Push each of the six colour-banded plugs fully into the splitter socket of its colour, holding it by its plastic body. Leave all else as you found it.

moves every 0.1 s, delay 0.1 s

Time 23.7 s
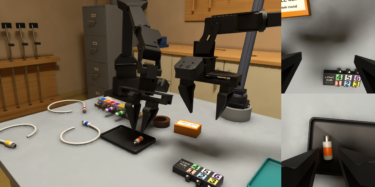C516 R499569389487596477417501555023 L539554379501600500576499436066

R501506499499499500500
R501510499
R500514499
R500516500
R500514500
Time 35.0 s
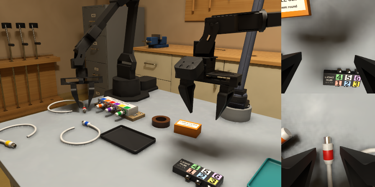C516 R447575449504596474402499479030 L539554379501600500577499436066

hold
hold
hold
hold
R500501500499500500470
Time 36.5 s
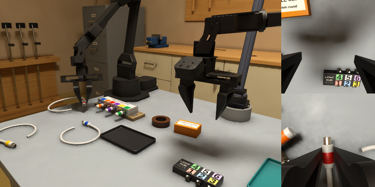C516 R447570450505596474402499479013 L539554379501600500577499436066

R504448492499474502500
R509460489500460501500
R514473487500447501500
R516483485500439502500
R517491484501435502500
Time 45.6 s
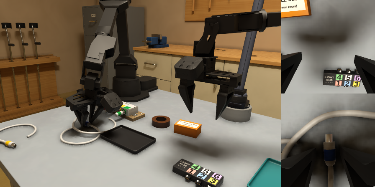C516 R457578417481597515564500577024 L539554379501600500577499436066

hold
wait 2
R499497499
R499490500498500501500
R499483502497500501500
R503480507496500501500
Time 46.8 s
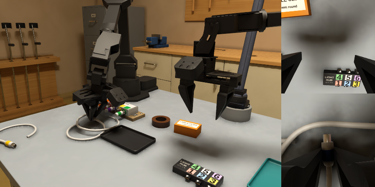C516 R461576424481597515564501577013 L539554379501600500577499436066

R514458515
R508445510496500500500
R502439507
R498438503
R497446499
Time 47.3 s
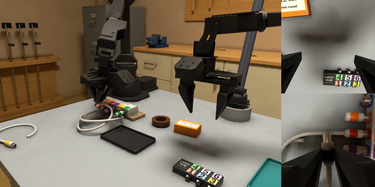C516 R466562431481597516564500577013 L539554379501600500577499436066

R497457497
R498469496
hold
hold
hold
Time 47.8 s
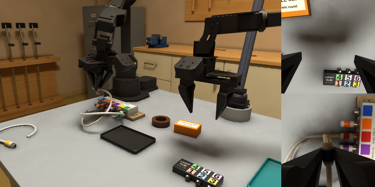C516 R465552431481597515564500577013 L539554379501600500577499436066

hold
hold
hold
hold
hold
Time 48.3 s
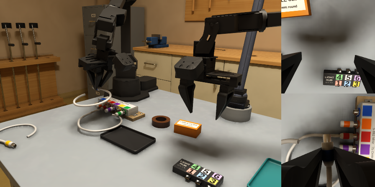C516 R465552431481597515564500577013 L539554379501600500577499436066

hold
hold
R498492499497506500500
R496495502498514500500
R492496507498528500500
R488497512498541499500
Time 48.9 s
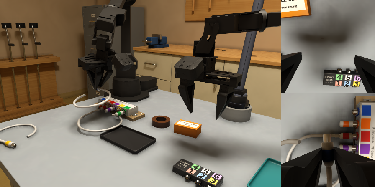C516 R465552432483597517570500572013 L539554379501600500577499436066

R485495518497553499500
R484494522497561499500
R483493524497565499500
R484494524497566499500
R483496523495566499500
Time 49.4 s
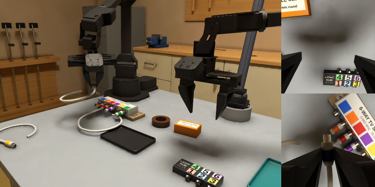C516 R460552438496597523599500514013 L539554379501600500577499436066

R483501521495563500500
R484512517497555500500
R487524512499543500500
R492534507499528499500
R496541504500516499500
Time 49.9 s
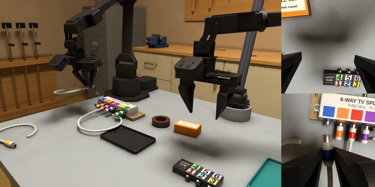C516 R454556446513598516579499439013 L539554379501600500577499436066

R500543503
R502540503
R503532504
R504522505
R504510505499501501500
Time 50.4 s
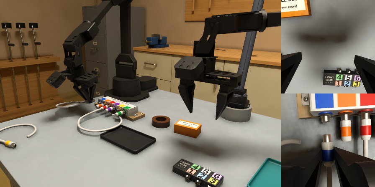C516 R453571447516598514570499429013 L539554379501600500577499436066

R504501504497500502500
R504497503
hold
hold
hold
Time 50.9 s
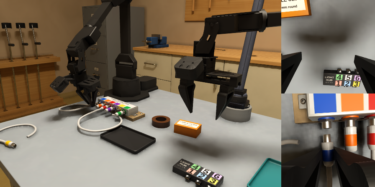C516 R455574449516598514570499428013 L539554379501600500577499436066

hold
R500497499499501500500
R501499500500502499500
R502501502501502498500
R503501504502502498500
R503499504501501499500
R503496502499501500500
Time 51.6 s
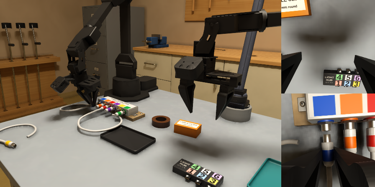C516 R455574450517597514569499428013 L539554379501600500577499436066

R504496502
R504495502
hold
hold
hold
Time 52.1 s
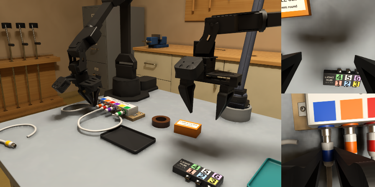C516 R456574451518597515569499427013 L539554379501600500577499436066

R503496502498500501500
R505496504498499502500
R507498507499499501500
R510499510501499499500
R513501513502500497500
R516501516504500496500
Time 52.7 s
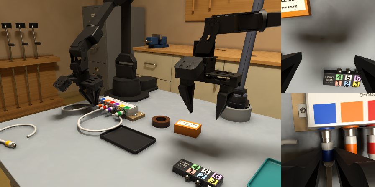C516 R457574451516598513569498428013 L539554379501600500577499436066

hold
R512501512
R508500508502500498500
R503498503501500499500
R499497499499500501500
R496495496498500502500
R495495495
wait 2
R495495495497500502510
hold
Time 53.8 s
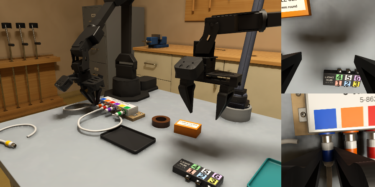C516 R457574452516598513569498428014 L539554379501600500577499436066

hold
hold
R497492495
R497486494497500502500
R495478491497502502500
R492469486496505502500
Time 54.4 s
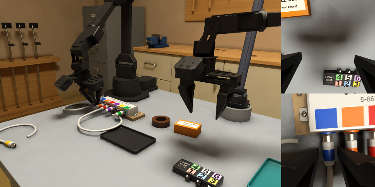C516 R457573452516598513569498428023 L539554379501600500577499436066

R485470477497510501500
R477478465499518500500
R467487452500526499500
R460496442501532498500
R455499435500534498500
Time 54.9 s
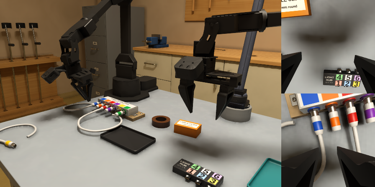C516 R450566442519598509553498415023 L539554379501600500576499436066

R453500430500536498500
R451499428499536498500
R451497428499536498500
R450495429499536498500
R450493429499536498500
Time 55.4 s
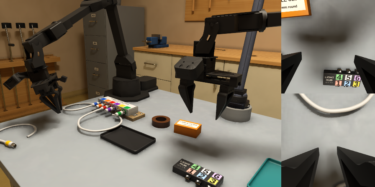C516 R431567413524597499502498400023 L539554379501600500577499436066

R452493431498535498500
R456494434498534499500
R462497442498529499500
R470501454498522500500
R479504469498514500500
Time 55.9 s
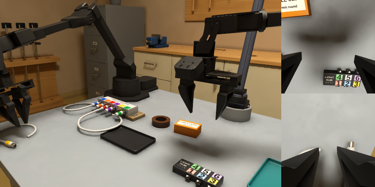C516 R416567391524596489460499409023 L539554379501600500576499436066

R487506482498508500500
R493504491
hold
hold
hold
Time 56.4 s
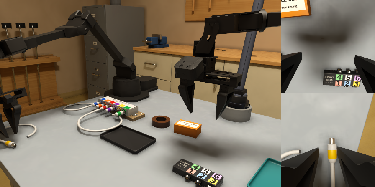C516 R413571387524596487454500411023 L539554379501600500577499436066

hold
R496495496498501501507
R494497495498502502500
R494503496498503502500
R494507497498503502500
R495511498
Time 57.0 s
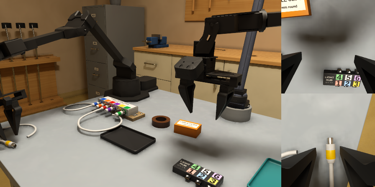C516 R412572386523596486453499412030 L539554379501600500577499436066

R498513500499502500500
R499511500
R499507499
hold
hold
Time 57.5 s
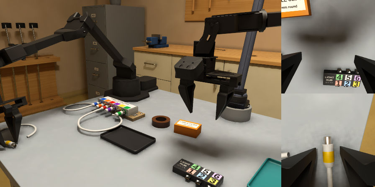C516 R412577386523596486451499413030 L539554379501600500577499436066

hold
hold
R498496499499500501470
hold
hold
hold
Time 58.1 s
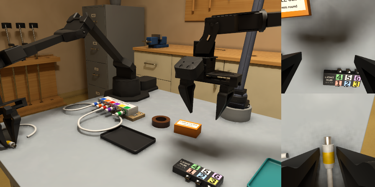C516 R412578386523596486451499413016 L539554379501600500577499436066

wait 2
R498493499
R497478497497500502500
R496460496495500503500
R497443496495500504500
R497426496
R502416500494497505500
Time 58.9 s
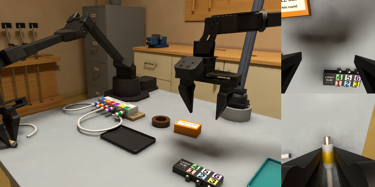C516 R413577387524596487451500413013 L539554379501600500577499436066

R511418506495492504500
R525428516496483504500
R539440525496475505500
R553456535496468505500
R562470542496464505500
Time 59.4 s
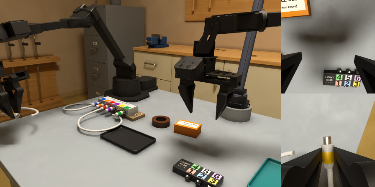C516 R420557392524596490467499405013 L539554379501600500577499436066

R566478544496462505500
R567483546497461504500
R568485546497460504500
R568488546497460504500
R568490546496460504500
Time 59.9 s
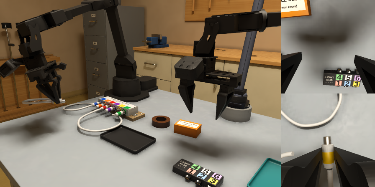C516 R442555408525597502514499401013 L539554379501600500577499436066

R567493547496461504500
R560500543496464503500
R551509537496469502500
R536523526498477501500
R524535517500485501500
